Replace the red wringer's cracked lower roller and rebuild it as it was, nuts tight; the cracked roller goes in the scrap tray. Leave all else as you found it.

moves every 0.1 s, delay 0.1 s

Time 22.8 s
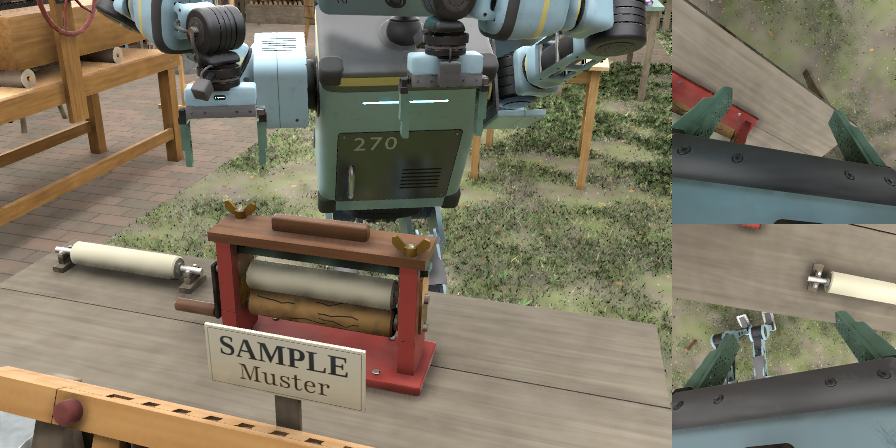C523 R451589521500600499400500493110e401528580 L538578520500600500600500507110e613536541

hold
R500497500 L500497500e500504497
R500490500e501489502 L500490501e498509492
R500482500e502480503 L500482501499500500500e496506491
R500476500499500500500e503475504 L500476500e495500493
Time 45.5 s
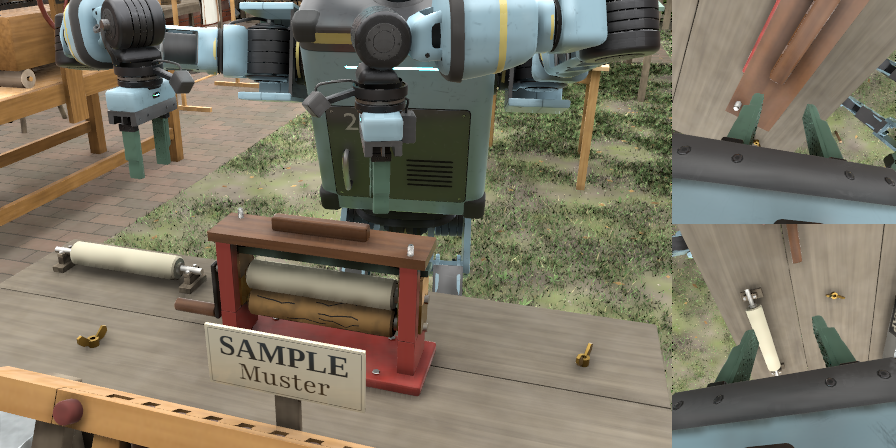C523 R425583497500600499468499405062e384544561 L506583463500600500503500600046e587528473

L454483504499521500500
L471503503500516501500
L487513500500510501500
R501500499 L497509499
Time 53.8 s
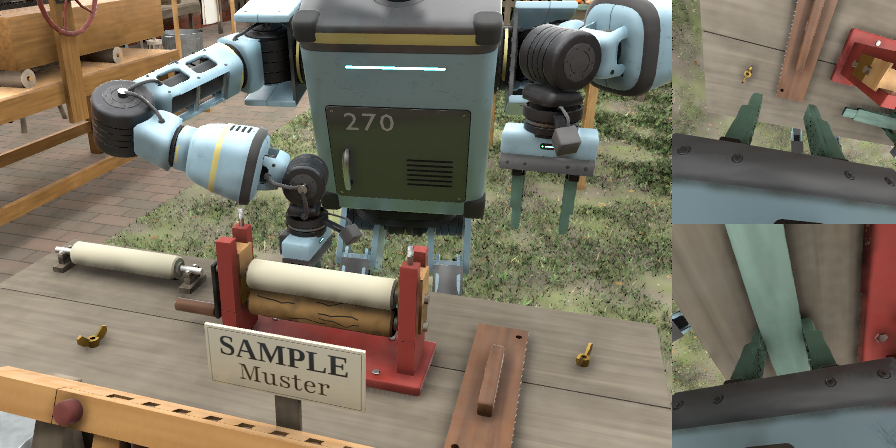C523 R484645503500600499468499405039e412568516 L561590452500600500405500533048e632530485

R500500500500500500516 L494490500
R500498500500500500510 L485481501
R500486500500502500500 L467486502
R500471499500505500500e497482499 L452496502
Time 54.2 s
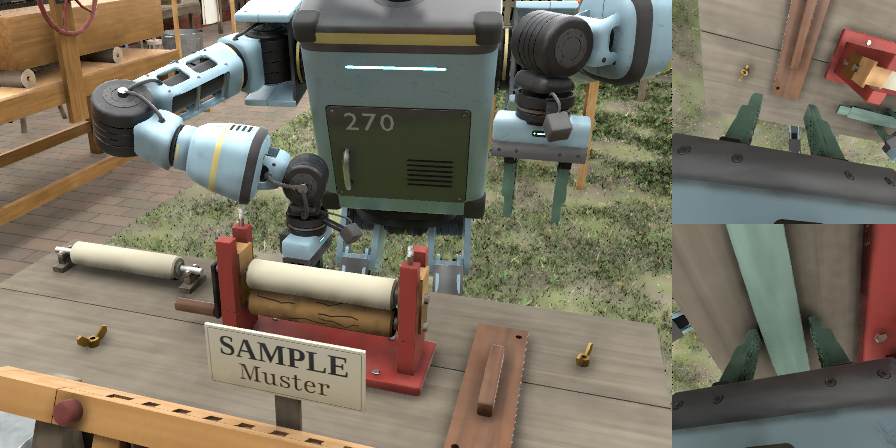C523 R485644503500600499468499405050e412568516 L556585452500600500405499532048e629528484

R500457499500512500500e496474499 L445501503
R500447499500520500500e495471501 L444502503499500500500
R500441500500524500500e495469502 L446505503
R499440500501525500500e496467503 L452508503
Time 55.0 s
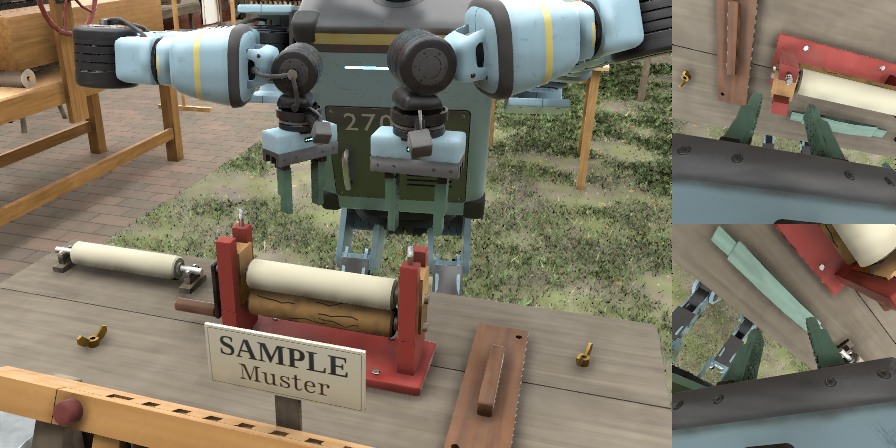C523 R482598500500600499418499443049e408544518 L521592454500600500405500533048e596527474

R467471464500539500500e488488516
R462483458500538500500e490494513 L500499500
R461492457500537500500e492498510
R464499460500534500500e494500506
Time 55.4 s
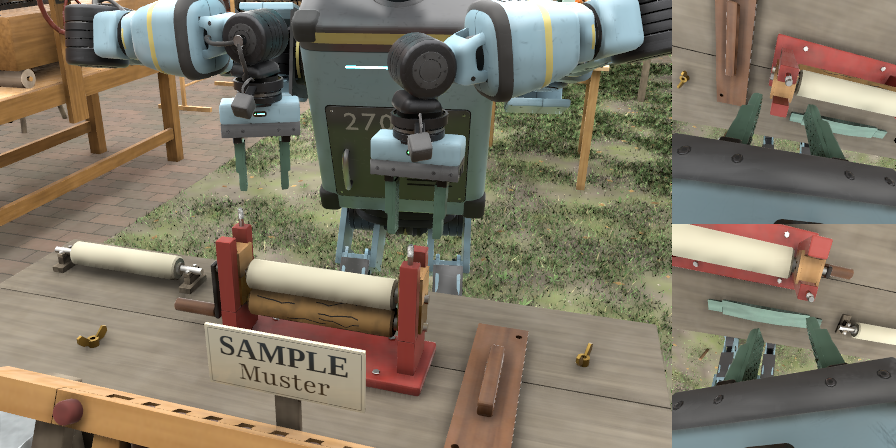C523 R468586484500600499400500498049e403537525 L521592454500600500405500533048e596528474

R475511473500525500500e497507502
R488519488499516501500e497509501
R497515496499507501500
R500505499
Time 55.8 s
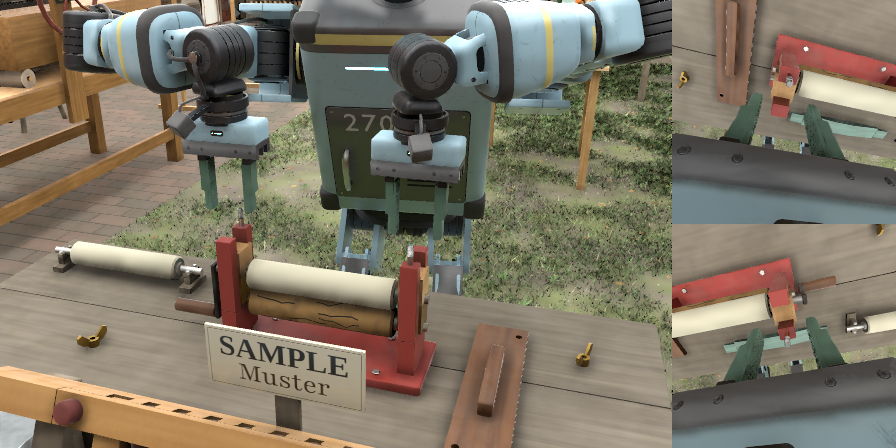C523 R459591475500600499405500532049e401539526 L521592454500600500405500533048e596528474

hold
hold
R501513500500500500500 L500513500
R501526501 L500526500
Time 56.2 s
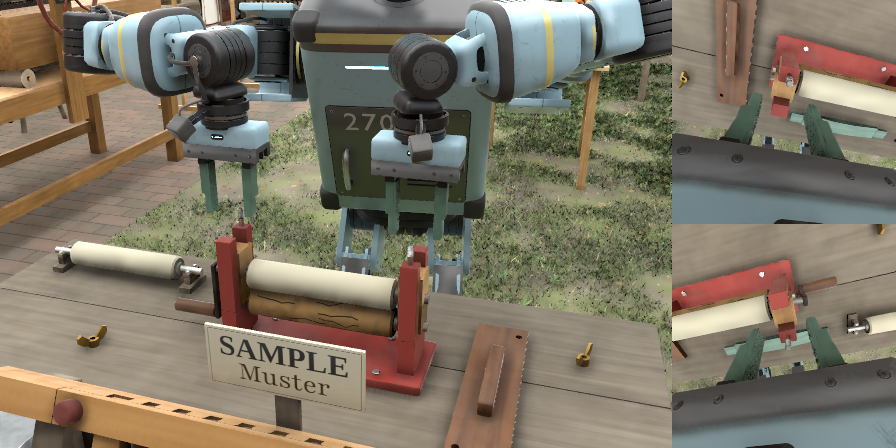C523 R459592474500600499405500532049e401540526 L521593454499600500405499533048e596528474

R501533501 L500533499
R500531500 L499532500
R500525500 L500526500
R500517500500500500460 L500517500500500500460e498504499
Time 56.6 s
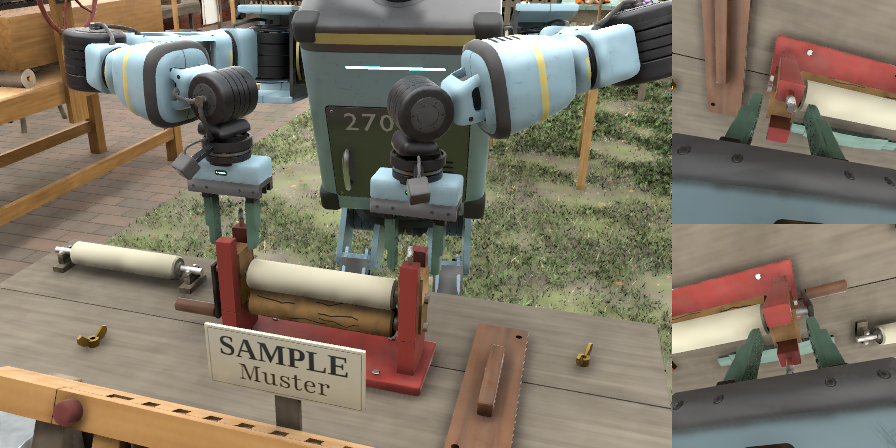C523 R459606475500600499405500532049e401546525 L521607454500600500406499533048e596534472

R500509500500500500460 L500509500500500500460e499500500
R500504500500500500460e500499500 L500503500500500500460
R500501500500500500465 L500501500500500500467
hold
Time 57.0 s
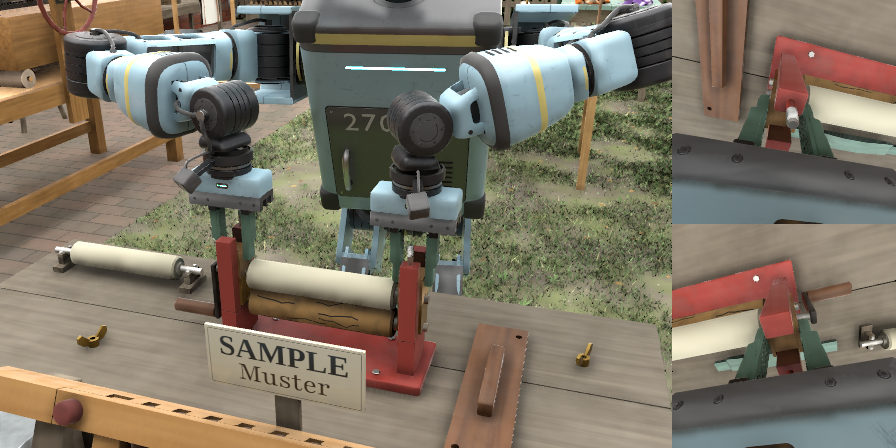C523 R459609475500600499405500532033e401548525 L521610454499600500406499533033e595536471

hold
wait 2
R500486500 L500486500
R500470500 L500471500
R500459500 L500459501
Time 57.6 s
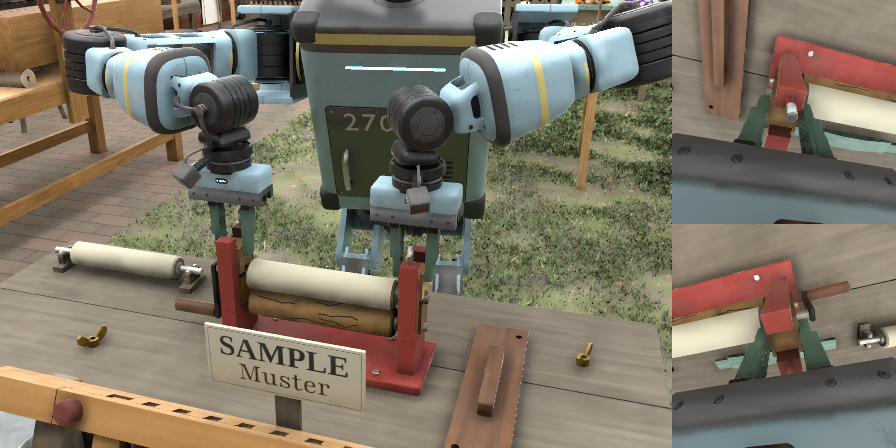C523 R459605474500600499405500532033e401547525 L521606454499600500406499533032e595535472

R500457500 L500455501
R499450500e503475502 L501448500
R496447501e502474505 L505446498e501486504
R482462506e492485515 L520463493e517485508
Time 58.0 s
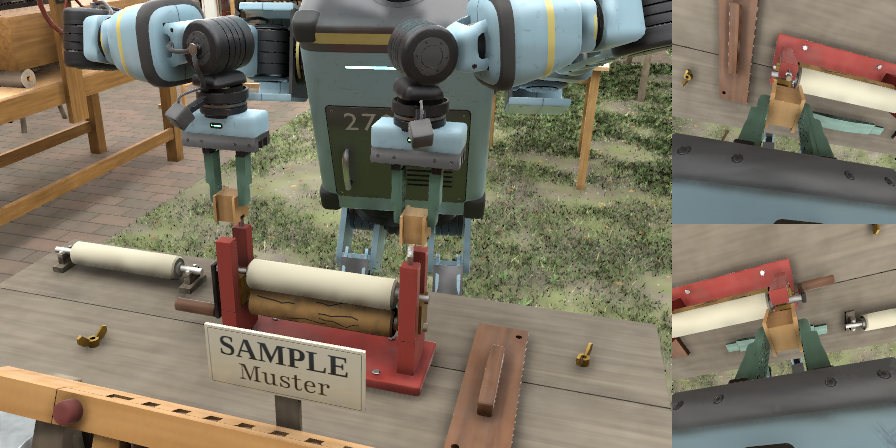C523 R459584475500600499405500532033e401538526 L521585454500600500406500533032e596526474

R467488512e482500525 L536491488e530492508
R460516514e476514530 L542518486
R460538514500500500500e475521532 L542538486
R461548513 L541548486
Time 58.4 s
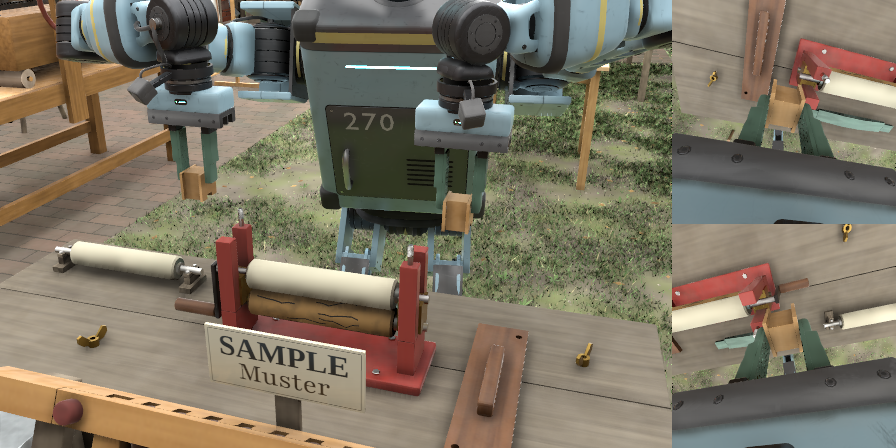C523 R445583480500600499405500532033e395537536 L536584449500600500406500533032e607524477

R461549514 L541549486
R461547514 L541547486
R462548514 L541548487
R462548514 L540548487
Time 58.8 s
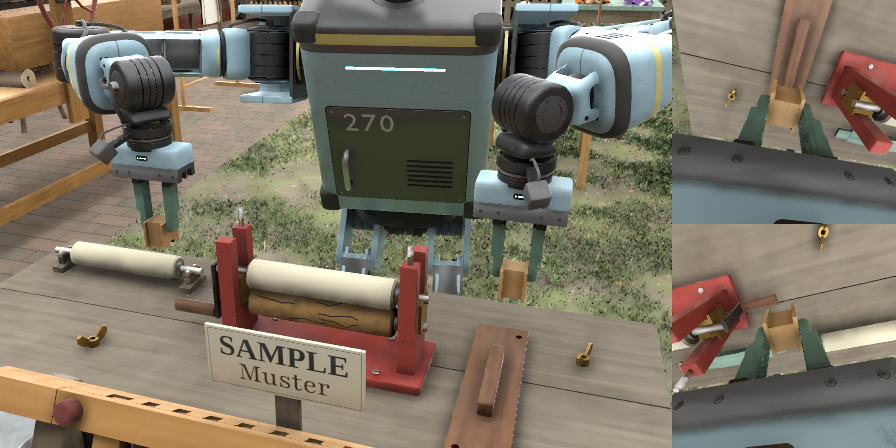C523 R428605485500600499405500532033e387548550 L554605443500600500406500533032e621535478

R462548514e493513527 L541548486e520520506
R463547513e495511522 L540547486
R466545512e496510519 L536545488
R477540509e498510511 L525540492
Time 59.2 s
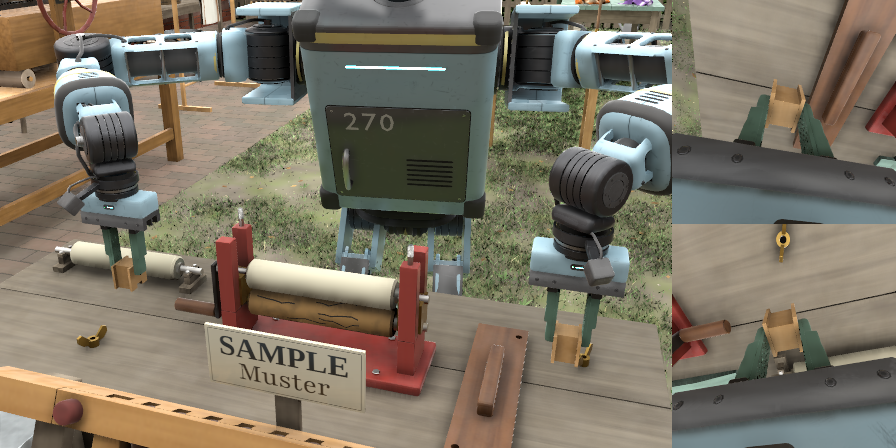C523 R411625491500600499405500532033e384554561 L572626437500600500406500533032e630545481

R488531504e500507502 L513531495
R495522501 L505522498
R499515501 L501516500
R500507500 L500508500
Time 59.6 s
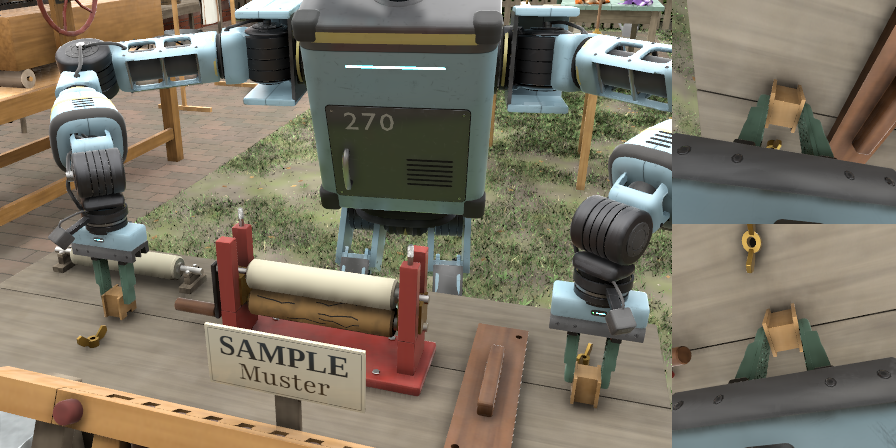C523 R406638493500600499405500532033e383557563 L577639435500600500406500533032e631552481

R501502500
hold
hold
R500501500500500500516 L500502500500500500516
hold
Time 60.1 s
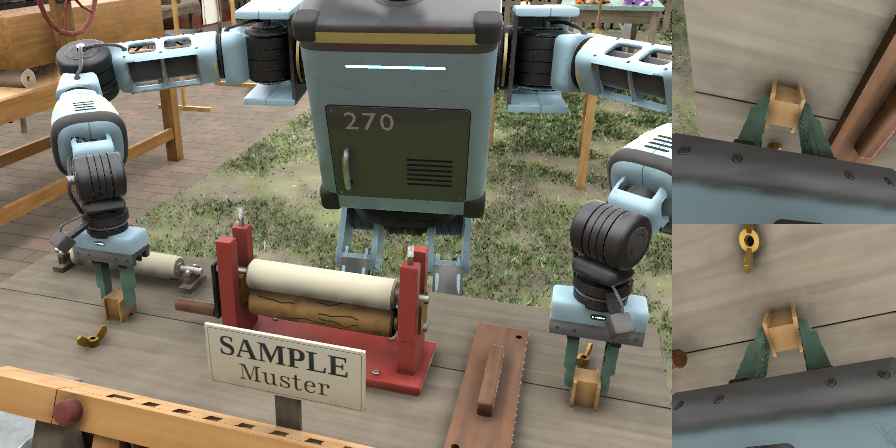C523 R406639493500600499405500532033e383558562 L577640435500600500406500533032e631553481

hold
L499499500
R501491500 L499490500500501500517
R501476499 L499476500500502500500
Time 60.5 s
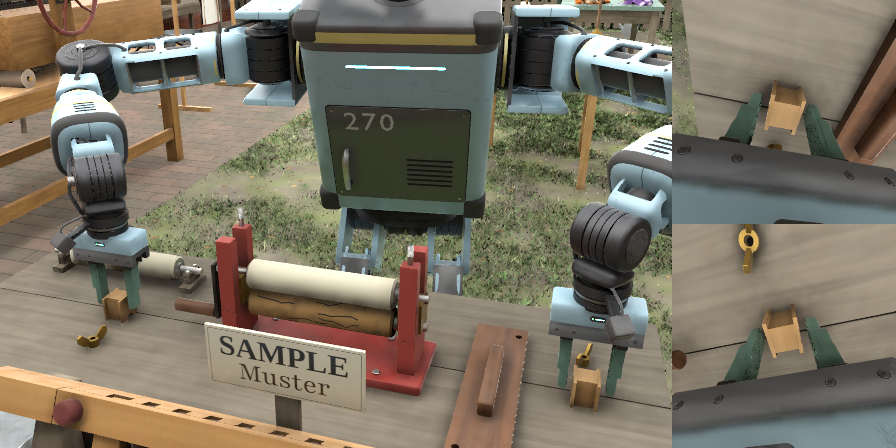C523 R406639493500600499405500532049e383558562 L577640435500600500406500533048e631553481

R501460502 L500459500500505500500
R501447507 L500445501500510500500
R502439511 L495438502500515501500
R504437513 L487438505500518500500e499472503
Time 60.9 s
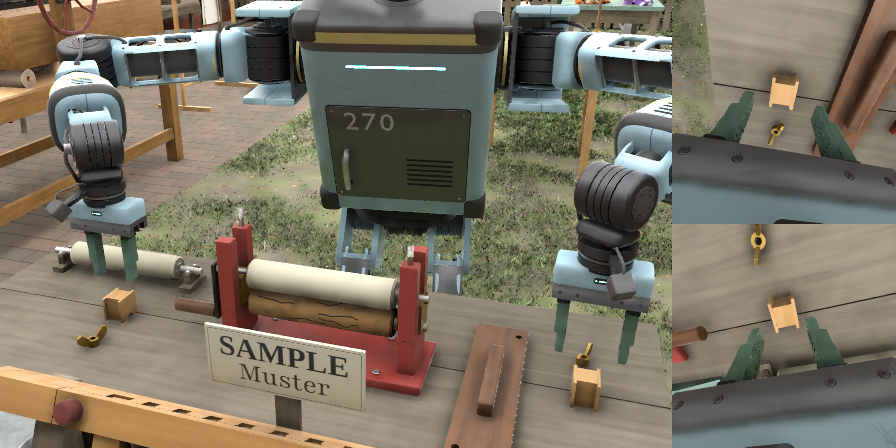C523 R407623494500600499405500532049e383555567 L577624435500600500409500541065e634546483

R504438513 L474445509501520500500
R503439512e499487508 L459457514501523500500
R503452511e499489505 L447471517500525500500
R502474508e500494504 L441482520500524500500
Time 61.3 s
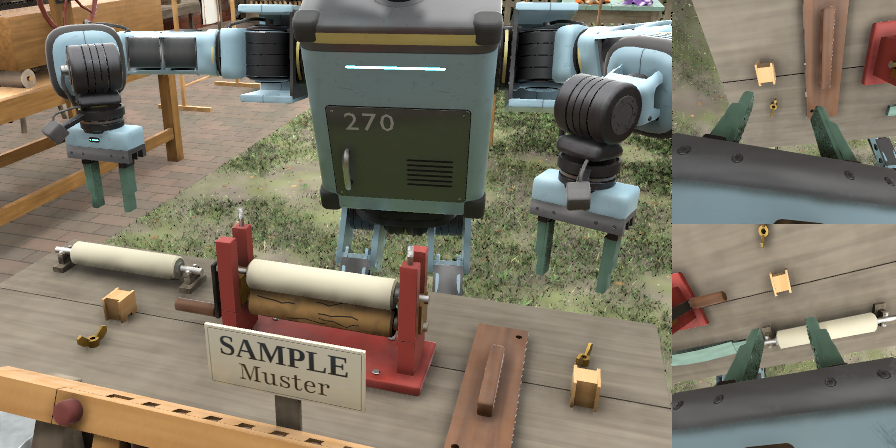C523 R408596500500600498405500532049e382549573 L566600439499600500425499566065e630536483

R501492505 L439489521500522500500
L438489520500522500500
R500500501 L438491521500522500500
R500500500 L438491521500522500500e448493491
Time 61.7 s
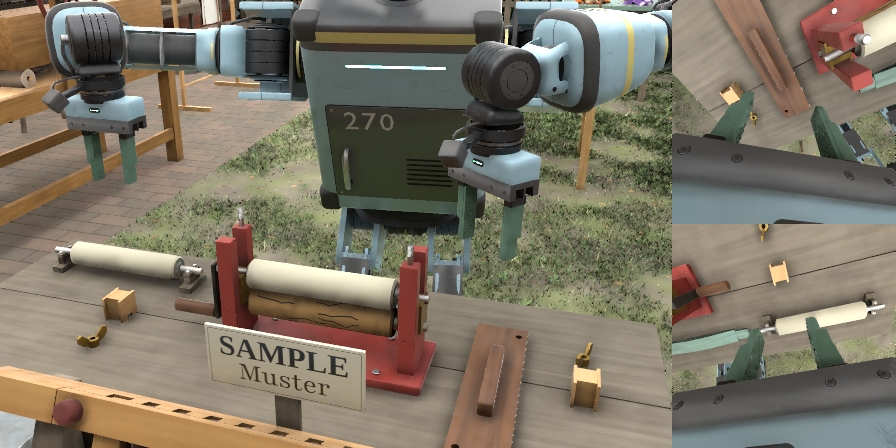C523 R409589502500600499405500532049e382548574 L540593448500600500453500588065e612531476

L439490521500522500500e447492495
L439490520500521500500
L439490520499521501500
L438492521500522501500
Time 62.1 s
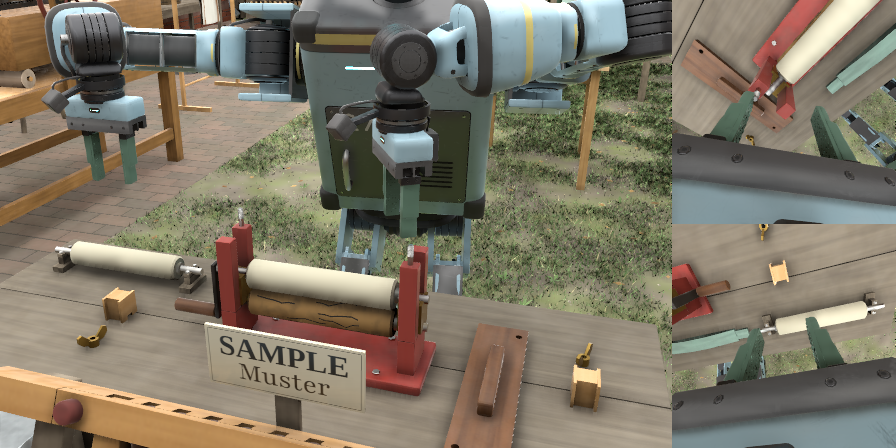C523 R409589502500600499405500532049e382548574 L513589457500600500484500599065e589529473

L442501519500523500500
L449519517500525500500
L464531512500521501500
L483534505500513501500
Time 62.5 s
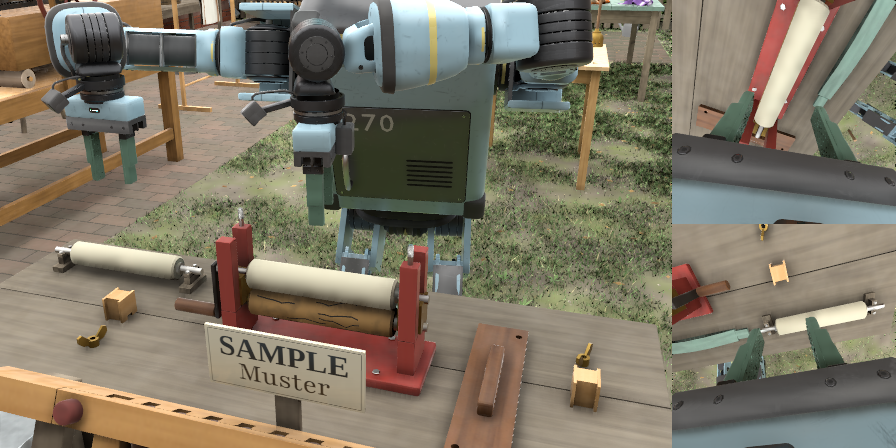C523 R409589502500600499405500532049e382548574 L488591466500600500520499598065e565532476

L497525500499507501500
L501512500
hold
hold
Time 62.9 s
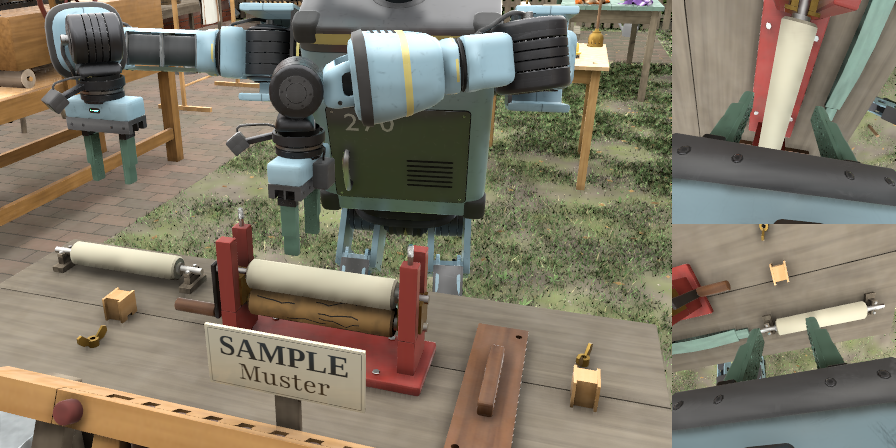C523 R409589502500600499405500532049e382548574 L483601468499600500533500594065e561539476

hold
L501514500e498502500
L502527500e499511498
L501534500e498516498
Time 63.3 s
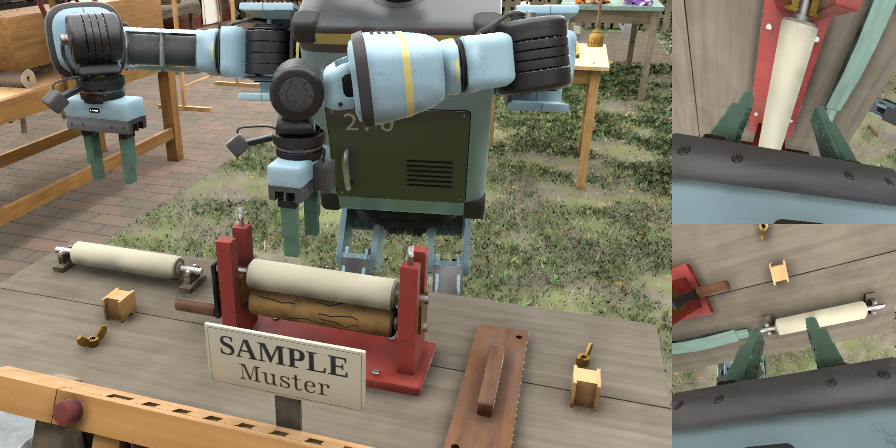C523 R409589502500600499405500532049e382548574 L483603468499600500533500594065e561539476

L501534500e497518498
L500526499500499500500
L500519500500500500460
L500508500500500500460
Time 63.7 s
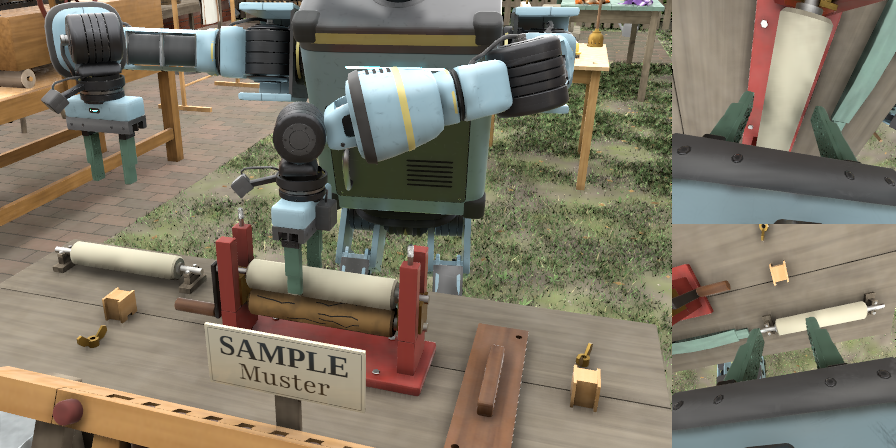C523 R409589502500600499405500532049e382548574 L484617468499600500532500595065e560546475

L500504500500500500460
L500501500500500500460
L500501500500500500490
L500501500500500500490
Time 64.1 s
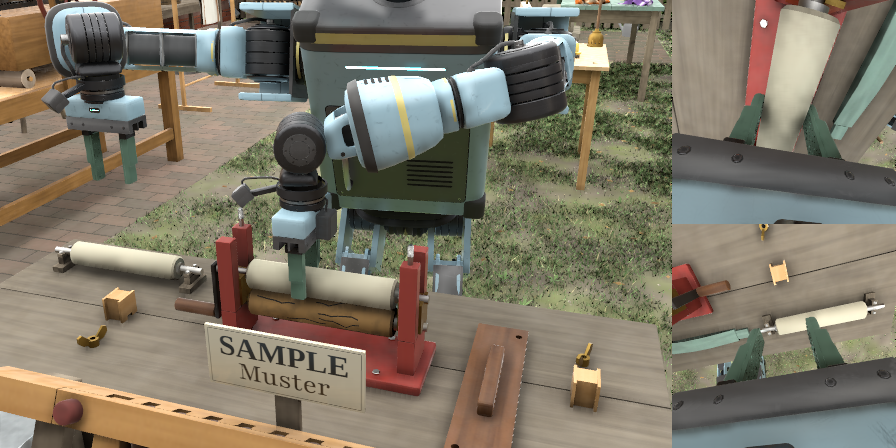C523 R409589502500600499405500532049e382548574 L483619468499600500532500595043e560547475

L500501500500500500490
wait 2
L500486500
L500471500
L499458500
L499452501500499500500
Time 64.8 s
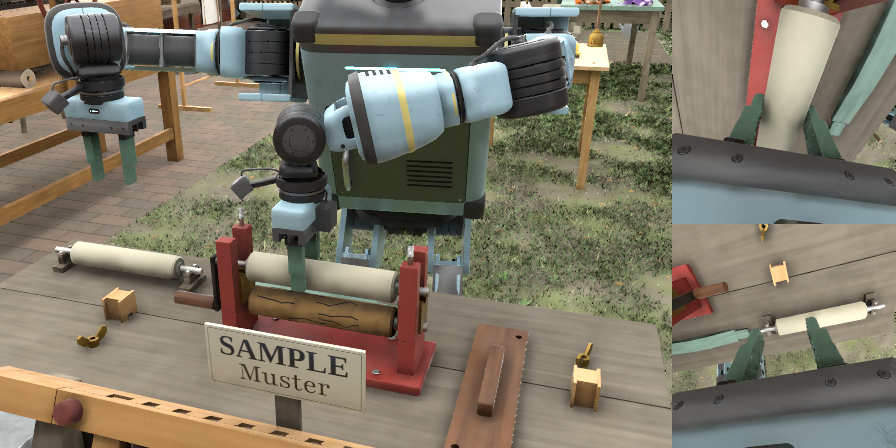C523 R409589502500600499405500532049e382548574 L484614468499600500532500595043e560544475

L500446501500495500500
R501498500 L500442500500491500500
R507490497 L500439500500488500500
R515482491 L501437500500486500500
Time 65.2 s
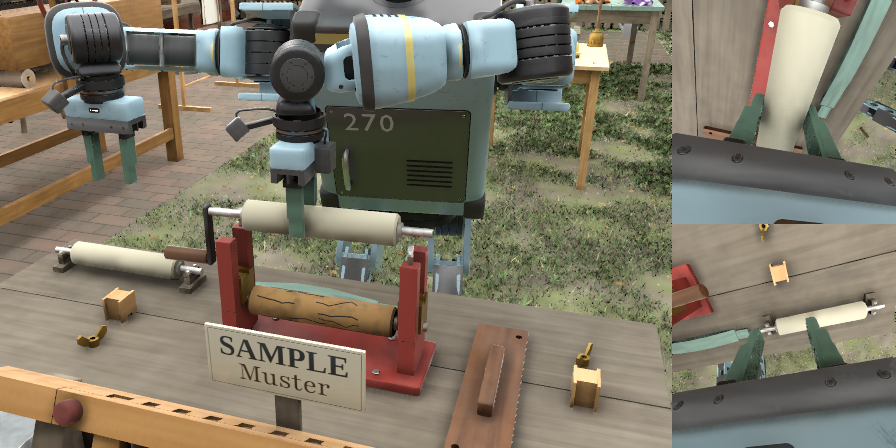C523 R409589502500600499405500532049e382548574 L484593468499600500525500597043e561533477

R531487482 L509438498500483500500
R545496474e508486458 L520444494500481500500e516470507
R552501469e512485451 L537461487500477500500e534476501
R553501469e517488449 L551480482500475500500e549486495
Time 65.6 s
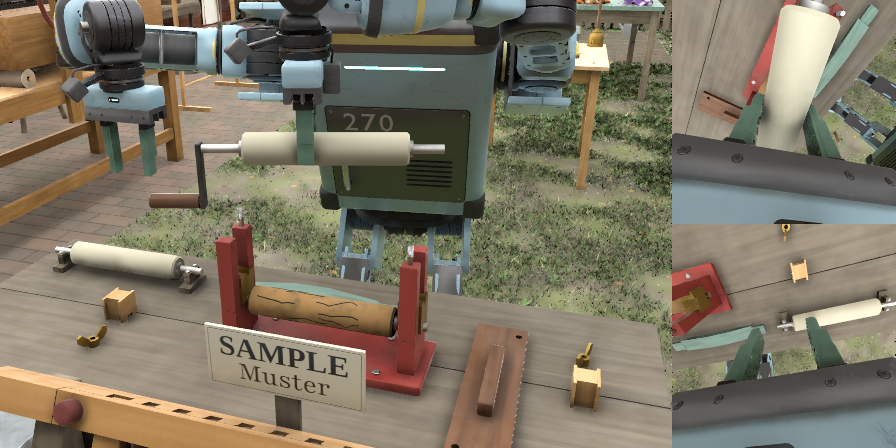C523 R422584495500600499405500532049e384544561 L487567467500600500500500600043e564520480

R553502469e521491448 L559496480500476500500e554495492
R552502469e525491450 L559505481501479500500e555500494
R551504470e528493452 L559509481501480500500e554504497
R546507473e528496458 L559509481501480499500e552505501
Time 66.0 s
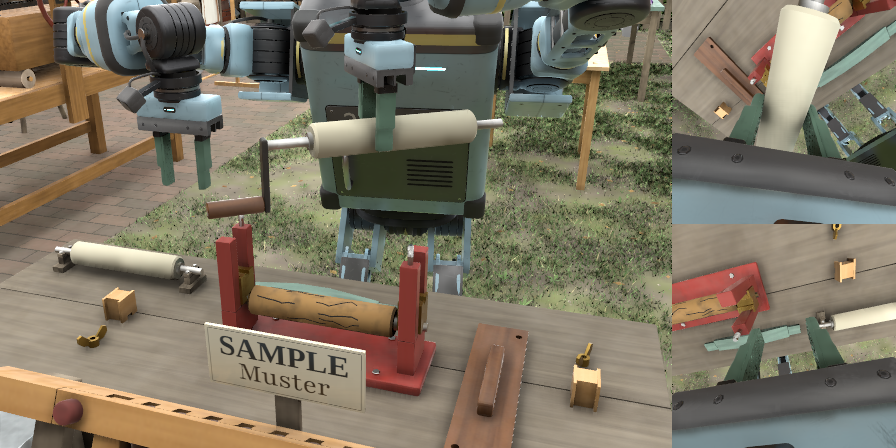C523 R445584481500600499405500532049e393539538 L511564458499600500465499594043e587517478

R531514483 L558508481500479499500e549504505
R514519492 L557507481500479500500e547506507
R503514499 L557508482501480500500e545508509
R500505500 L558509482501480499500e542509511
